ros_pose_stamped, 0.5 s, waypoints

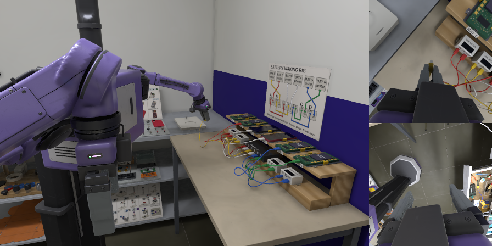R 279 -360 315, 0 0 -100, 42 -91 0, 94. L 294 722 150, 25 37 -89, 83 -56 0, 12. Base. Camera 479 -656 556, -22 93 -30, 97 22 -1
right_pose: {position: {x: 0.2789, y: -0.3599, z: 0.3145}, orientation: {x: -0.976, y: -0.216, z: -0.001, w: 0.001}}
right_gripper: {position: 0.0940}
left_pose: {position: {x: 0.2941, y: 0.7220, z: 0.1502}, orientation: {x: -0.860, y: -0.456, z: -0.203, w: 0.107}}
left_gripper: {position: 0.0118}
base: {forward: 0.0000, left: 0.0000, turn_left: 0.000}

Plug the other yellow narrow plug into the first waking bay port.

right_pose: {position: {x: 0.2790, y: -0.3598, z: 0.3145}, orientation: {x: -0.976, y: -0.216, z: -0.001, w: 0.001}}
left_pose: {position: {x: 0.3972, y: 0.7444, z: 0.1645}, orientation: {x: -0.946, y: -0.228, z: -0.226, w: 0.052}}
left_gripper: {position: 0.0000}
